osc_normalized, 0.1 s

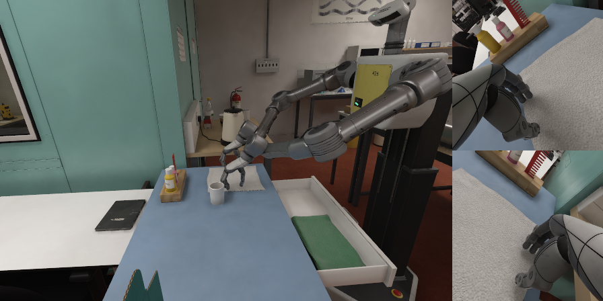R 711 -213 829, -3 0 -100, 100 0 -3, 47, tips 13 19 134, 25 83 136, 6 82 136, -11 83 131. L 709 4 829, -3 0 -100, -100 -1 3, 47, tips 13 -19 134, 25 -82 135, 7 -82 135, -11 -83 132. Base. Camera 764 966 1381, -2 -93 -36, -100 4 -4

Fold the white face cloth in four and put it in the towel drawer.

[0.001, 0.000, -0.014, 0.005, 0.002, 0.006, 0.09, 0.000, 0.000, 0.000, 0.000, 0.000, 0.000, 0.000, 0.000, 0.000, 0.000, 0.000, 0.000, -0.005, -0.002, -0.012, 0.000, 0.000, 0.000, 0.09, 0.000, 0.000, 0.000, 0.000, 0.000, 0.000, 0.000, 0.000, 0.000, 0.000, 0.000, 0.000, 0.000, 0.000, 0.000]
